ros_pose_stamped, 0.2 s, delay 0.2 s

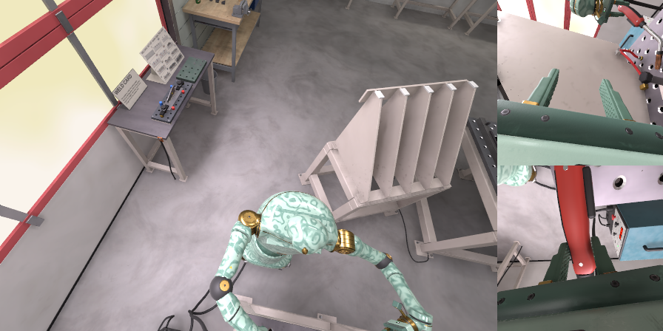R 542 -137 179, -4 -29 -96, 99 8 -7, 33. L 451 355 346, 50 -86 0, -1 -1 -100, 62. Base. Camera 340 -282 1351, -49 -1 -87, -17 98 8
right_pose: {position: {x: 0.5424, y: -0.1369, z: 0.1786}, orientation: {x: 0.666, y: 0.731, z: -0.124, w: 0.084}}
right_gripper: {position: 0.0334}
left_pose: {position: {x: 0.4506, y: 0.3552, z: 0.3462}, orientation: {x: -0.188, y: 0.680, z: -0.685, w: 0.181}}
left_gripper: {position: 0.0624}
base: {forward: 0.0000, left: 0.0000, turn_left: 0.000}

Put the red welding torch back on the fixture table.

right_pose: {position: {x: 0.5464, y: -0.1149, z: 0.1780}, orientation: {x: 0.668, y: 0.729, z: -0.125, w: 0.088}}
right_gripper: {position: 0.0003}
left_pose: {position: {x: 0.4499, y: 0.3553, z: 0.3465}, orientation: {x: -0.188, y: 0.680, z: -0.685, w: 0.181}}
